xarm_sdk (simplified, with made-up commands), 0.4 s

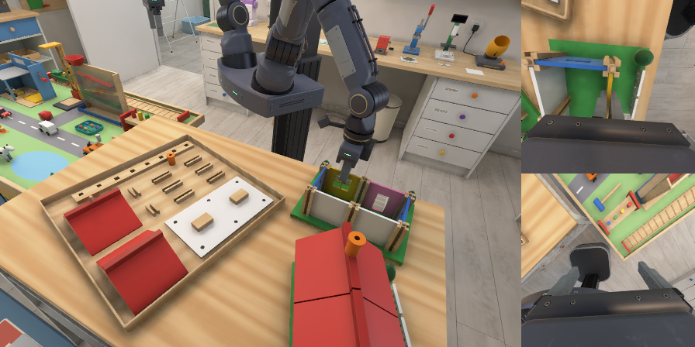R 373 -243 1050, 0 0 -100, 0 -100 0, 110. L 119 630 857, 0 0 -100, -86 -51 0, 5. Base. Camera 619 1011 1345, -40 -65 -65, -87 49 4
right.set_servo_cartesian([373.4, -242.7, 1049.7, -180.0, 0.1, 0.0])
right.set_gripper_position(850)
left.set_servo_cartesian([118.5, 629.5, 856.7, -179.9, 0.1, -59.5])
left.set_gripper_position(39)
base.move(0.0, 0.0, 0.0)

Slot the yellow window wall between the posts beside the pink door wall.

right.set_servo_cartesian([373.7, -242.4, 1049.4, -179.9, 0.1, 0.0])
left.set_servo_cartesian([118.3, 629.2, 855.0, -180.0, 0.2, -59.5])
left.set_gripper_position(185)
base.move(-0.2, 0.1, 0.0)
